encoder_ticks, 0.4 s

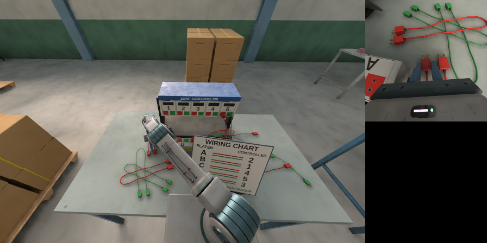R joints -44 80 -23 46 -146 -103 8, 471 354 17, -69 -19 -70, -26 97 0, 24. Torso joints 601. Base. Camera 5 151 766, 71 1 -70, 1 -100 0
1551,2961,1783,2574,388,876,2134,24,601,0,0,2048

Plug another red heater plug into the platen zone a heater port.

1544,2923,1776,2599,385,861,2133,0,601,0,0,2048
